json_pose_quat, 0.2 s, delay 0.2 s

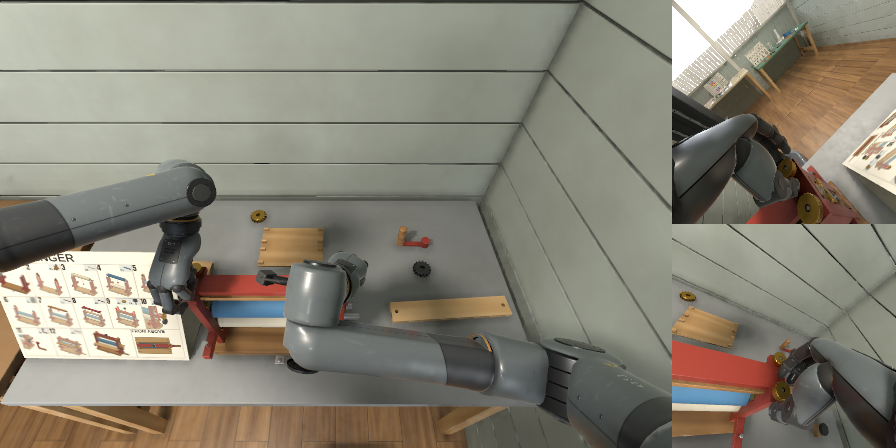R 423 -7 286, 0 0 -100, 89 -45 0, 36, tips 16 21 123, 26 72 124, 6 73 124, -13 40 63. L 424 294 288, 0 0 -100, 98 -19 0, 36, tips 17 -20 123, 26 -72 124, 6 -73 125, -13 -40 63. Base. Head 0 50. Camera 127 0 851, 64 0 -77, 0 -100 0
{"right": {"position": [0.423, -0.007, 0.286], "rotation": [0.000, 0.850, 0.526, -0.002], "gripper": 0.036, "thumb": [0.016, 0.021, 0.123], "index": [0.026, 0.072, 0.124], "middle": [0.006, 0.073, 0.124], "ring": [-0.013, 0.040, 0.063]}, "left": {"position": [0.424, 0.294, 0.288], "rotation": [0.002, 0.772, 0.635, 0.000], "gripper": 0.036, "thumb": [0.017, -0.020, 0.123], "index": [0.026, -0.072, 0.124], "middle": [0.006, -0.073, 0.125], "ring": [-0.013, -0.040, 0.063]}, "base": [0.000, 0.000, 0.000], "head": [-0.002, 0.881]}

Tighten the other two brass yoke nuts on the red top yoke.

{"right": {"position": [0.424, -0.007, 0.290], "rotation": [0.001, 0.820, 0.572, -0.002], "gripper": 0.035, "thumb": [0.017, 0.021, 0.123], "ring": [-0.013, 0.040, 0.066]}, "left": {"position": [0.423, 0.294, 0.292], "rotation": [0.001, 0.741, 0.672, 0.000], "thumb": [0.016, -0.021, 0.123], "ring": [-0.013, -0.040, 0.066]}, "base": [0.000, 0.000, -0.001]}
